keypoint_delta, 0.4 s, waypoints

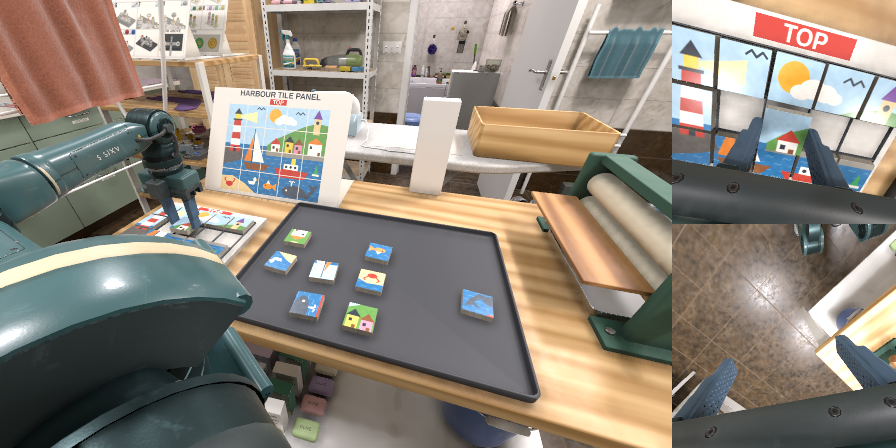R 486 97 -110, 0 100 0, -66 0 75, 110. L -342 351 535, 0 100 0, 96 0 -29, 47. Base. Head 49 34. Camera 1195, 0 56 83, 100 0 0

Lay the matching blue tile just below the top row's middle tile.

R500500500 L500514500510500497490500503 B500500500 E497500
